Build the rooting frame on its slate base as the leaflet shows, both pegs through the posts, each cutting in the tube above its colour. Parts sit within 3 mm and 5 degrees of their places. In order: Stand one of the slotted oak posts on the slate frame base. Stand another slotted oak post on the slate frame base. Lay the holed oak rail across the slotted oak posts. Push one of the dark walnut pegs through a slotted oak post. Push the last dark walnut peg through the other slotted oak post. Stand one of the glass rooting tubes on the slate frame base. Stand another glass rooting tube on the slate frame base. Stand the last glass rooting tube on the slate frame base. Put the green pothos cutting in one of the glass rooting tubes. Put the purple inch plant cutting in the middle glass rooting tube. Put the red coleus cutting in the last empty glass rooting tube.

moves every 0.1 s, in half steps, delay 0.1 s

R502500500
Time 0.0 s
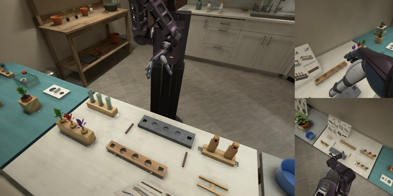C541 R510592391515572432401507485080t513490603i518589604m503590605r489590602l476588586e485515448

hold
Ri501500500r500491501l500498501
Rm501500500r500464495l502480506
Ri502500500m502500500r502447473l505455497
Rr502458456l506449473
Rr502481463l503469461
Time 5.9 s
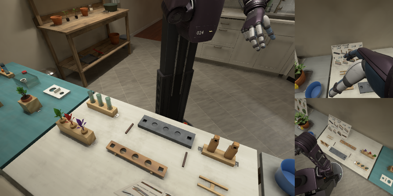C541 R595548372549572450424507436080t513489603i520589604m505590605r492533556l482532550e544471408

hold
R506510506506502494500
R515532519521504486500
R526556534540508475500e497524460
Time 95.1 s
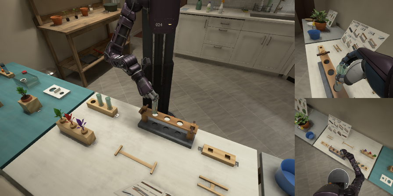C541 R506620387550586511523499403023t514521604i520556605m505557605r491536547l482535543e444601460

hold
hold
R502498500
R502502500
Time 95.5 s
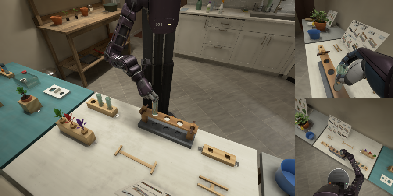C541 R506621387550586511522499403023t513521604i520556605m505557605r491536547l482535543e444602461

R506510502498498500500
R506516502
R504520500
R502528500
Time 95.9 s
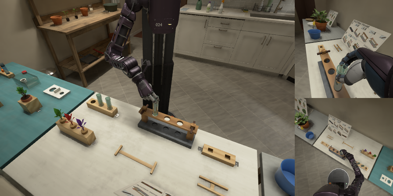C541 R506624387551586511523498403023t513521604i520556605m505557606r491536547l482535543e445602461

R502542502
R502552502
R502558502
R502558500
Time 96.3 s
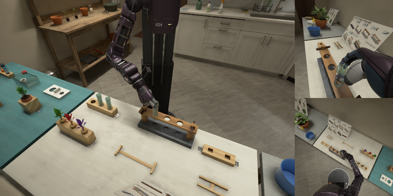C541 R506633387551586511523499403023t513521604i520556605m505557606r491536547l482535543e446604463

R502554500
R502544502
R502532502500502500500
R502522500
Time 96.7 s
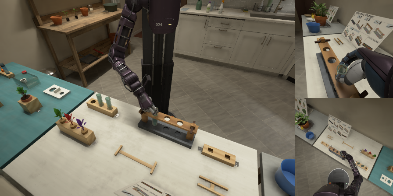C541 R506644387551586511523499403023t513521604i520556605m505557606r491536547l482535543e448605465

R502514500
R502510500
hold
hold
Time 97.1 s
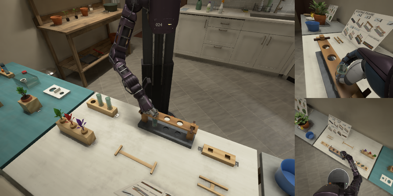C541 R506647387551585510523498403023t513521604i520556605m505557605r491536547l482535543e450606465

R502502502500500500500t501509498i499496499m500494498
R502502502500500498500t500503500i500499500m500498500
R500502500t500499500i500501500m500501500
Rt500497500i500503500m500503500
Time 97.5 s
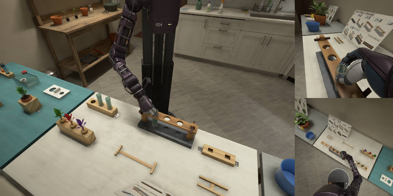C541 R506647387552585510523498403024t514520605i520556605m505558606r491536547l482535543e449606466

Rt500495500i500505500m500505500
Rt499487500i500513500m500513500r500500503l500500502
Rt499490500m500511500r500499503l500499503
Rr500498506l501498505
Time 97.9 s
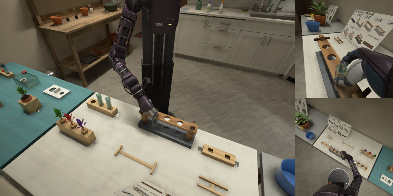C541 R506648387552585511523498403043t513511605i520566605m505567606r491535548l482535544e449606465

R502498502t500499500r500500504
R502498504r500500503l500500502
Rr500500502l500500501
Rm500499500l500500501
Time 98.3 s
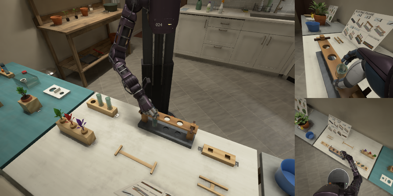C541 R506647388552585511523498403050t513508605i520570605m505571606r491535553l482533548e449606466

Rr500500502l500500501
Rl500500501
R498490500r500500501
R490476497
R476462502500502500500
R461448511500506500500
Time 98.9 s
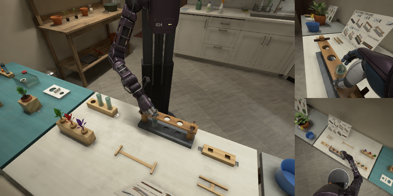C541 R505645387552585511523498403050t513508605i520570605m505570606r492534555l482533550e448605466

R449452532500516500500
R445470562502528500500
R442484582502536498500
R439492588500538498500
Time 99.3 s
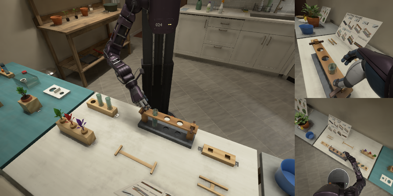C541 R494636394552585504511499401050t513508605i520570605m505570606r492534555l482533550e439603476

R434498579500538500500e497492622
R427500571502538500500
R417504562502538500500
R408508553500538500500
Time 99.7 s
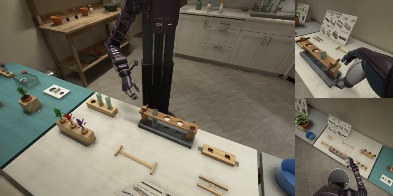C541 R479635411552585489482499402050t513508605i520570605m505570606r492534555l482533550e437601502

R400510547500538500500
R397510543502538500500
R397510539502536500500
R395512536500534500500
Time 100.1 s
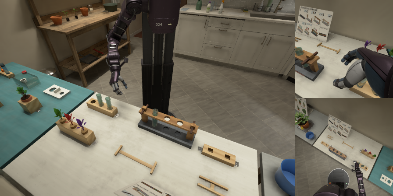C541 R458636421548584476456500410050t513508605i520570605m505570606r492534555l482533550e438595519

R393512532500532500500
R392510526500528500500
R396510518500524500500
R407510513502518500500
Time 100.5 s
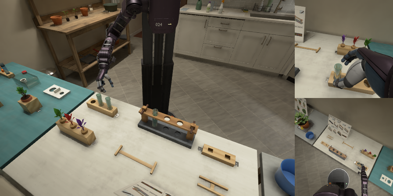C541 R434638427542584465436500423050t513508605i520570605m505570606r492534555l482533550e436589527

R425506509502514502500
R448504504
R472502500500504502500
hold
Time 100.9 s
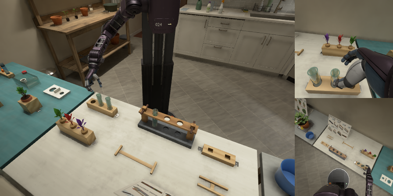C541 R417639430538584462429500430050t513508605i520570605m505570606r492534555l482533550e431584526

hold
hold
hold
hold
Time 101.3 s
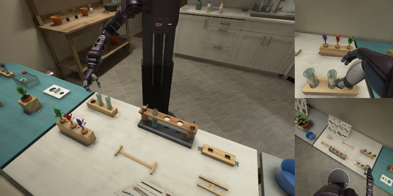C541 R416639430537584461428500430050t513508605i520570605m505570606r492534555l482533550e431584526

R502502496
hold
hold
hold
R506510494t500504500i500495500m500495500
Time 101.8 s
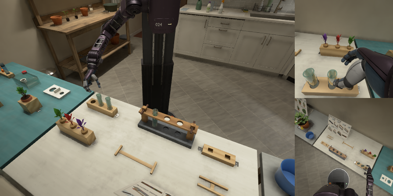C541 R416640429537584461428500430050t513508605i520570605m505570606r492534555l482533550e431584525

R513522489
R517530485t500504500
R517530483t500504499m500497499
R515528485t500501500m500500499
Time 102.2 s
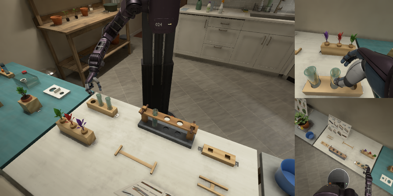C541 R418645427537584461428500430041t513512605i520566605m505566606r492534555l482533550e432588523

R511522489t500503500i499497500m500497500
R509518491i500497500m500498500
R509516493t500505500i500498500
R508508495t499500500
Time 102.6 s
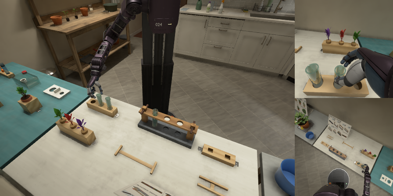C541 R420649425537584461428500430035t513515605i520563605m505563605r492534555l482533550e435592520

Rt499500500
Rt500499500
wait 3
Rt500505500i500495500m500495500
hold
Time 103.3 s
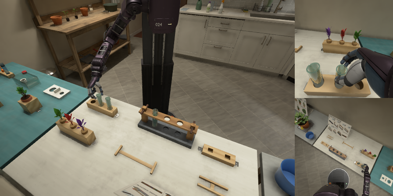C541 R420650424537584461428500430034t513516605i520563605m505563605r492534555l482533550e436593520

Rt500505500i500495500m500495500
Rt500500499i500495500m500498500
Ri500495500m500501500
Ri500497500m500501500
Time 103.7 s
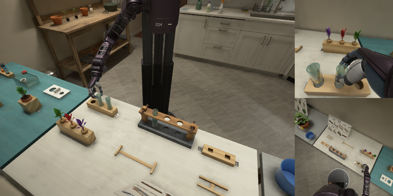C541 R420650424537584461428500430027t513518605i520557605m505558605r492534555l482533550e436593520

Rt501507499i499499499m500498499
Rt501513498i499498499m500495499r500500498l501500498
R502494500t501508499i499499499m500497499
R502484500i500497499m500497499r500500498
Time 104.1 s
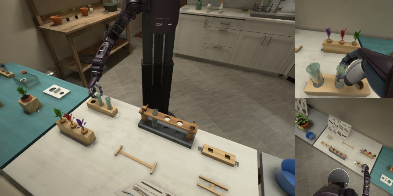C541 R420650424537584461428500430024t513520604i520557605m505559605r492534554l482533549e436593520

R502476498t500507499i500495499m500495499r500500498l500500498
R502472498t500508499r500500498
R502462498t501509498i499495499r500500498l500500498
R502452500t501511498m499495498r500500498l501501498
